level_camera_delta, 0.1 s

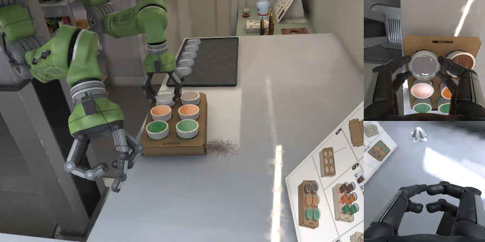R -148 364 359, 24 71 -66, -94 0 -34, 0, tips 0 0 147, 18 11 108, -18 11 108, -18 -11 108. L -100 473 841, 0 100 0, 100 0 -8, 52, tips 19 34 146, 18 -34 146, -18 -33 146, -18 33 146. Base. Camera 545, -5 56 82, 100 9 0

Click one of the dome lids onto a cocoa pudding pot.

R500500500t500500500i500500500m500500500r500500500 L498510501500500500485t499477493i501536488m501534489r501467489 B500500500
